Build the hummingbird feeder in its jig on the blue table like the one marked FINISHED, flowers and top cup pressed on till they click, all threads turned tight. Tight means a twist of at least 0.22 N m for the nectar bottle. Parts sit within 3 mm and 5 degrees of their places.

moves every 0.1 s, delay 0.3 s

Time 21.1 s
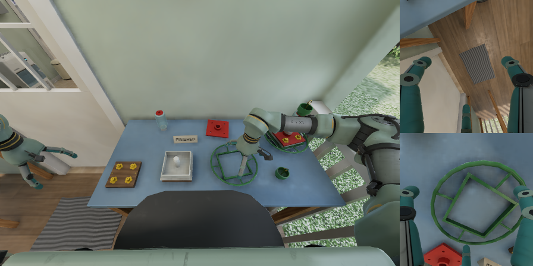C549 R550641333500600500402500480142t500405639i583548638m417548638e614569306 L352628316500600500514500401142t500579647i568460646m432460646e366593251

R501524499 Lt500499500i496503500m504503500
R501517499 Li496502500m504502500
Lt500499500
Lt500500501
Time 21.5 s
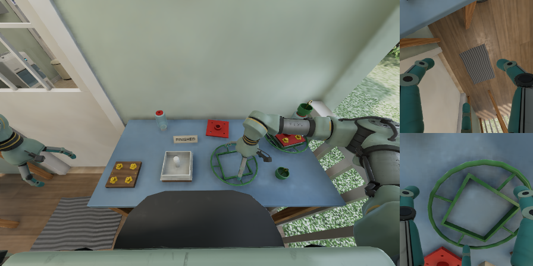C549 R550646333500600500402500480142t500405639i583548638m417548638e613573305 L352628316500600500514500401127t500570647i563464647m437464647e365593251

Rt500505503i496498503m504498503 Lt500497501i493504501m507504501
Rt500513508i489494508m511494508 Lt500498500i500501500m500501500
Lt500496500i495503501m505503501
Rt500511505i490494506m510494506 Lt500500499i503498500m497498500
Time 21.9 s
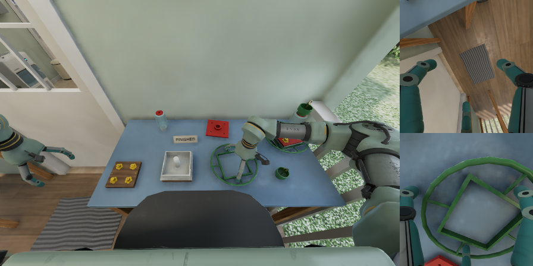C549 R550650333500600500402500480142t500405639i583548638m417548638e613574305 L352628316500600500514500401123t500570647i559465646m441465646e365593251

Rt500499499i498498501m503498501
Rt500504501i491495503m510494504
Rt500510503i484490505m517490506
Rt500512504m517490506
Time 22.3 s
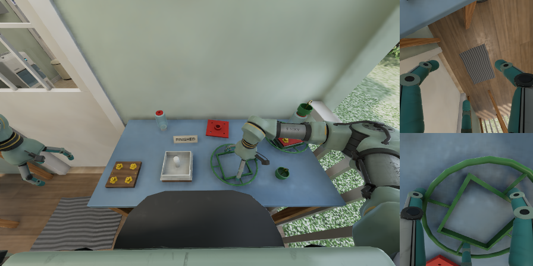C549 R550650333500600500402500480142t500415645i575544644m424544644e613574305 L352628316500600500514500401117t500567647i557467647m443467647e365593251

Rt500515505i482490507m520488507
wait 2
R499490499m519488507 Lt500490500i494504499m506504499
R496480499500501500500 Lt500486500i491506499m509506499
R485466498500502500500 Li491506500m509506500
R473458496500503500500 Li489506500m511506500
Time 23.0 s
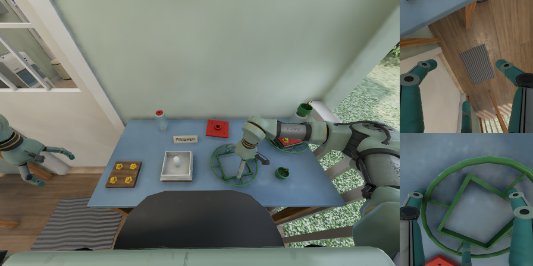C549 R550649333500600500402500480142t500416645i574542645m426543644e613574305 L352628316500600500514500401118t500567647i558466647m442466647e365593251

R459455494500504500500e472479525 Li489506500m511506500
R451457493500505500500e463478529 Lt500497500i490506500m511506500
R445460493500505500500e456483530 Lt500495500i490506500m510506500
R442464492500505500500e451487529 Lt500492500i491505500m509505500
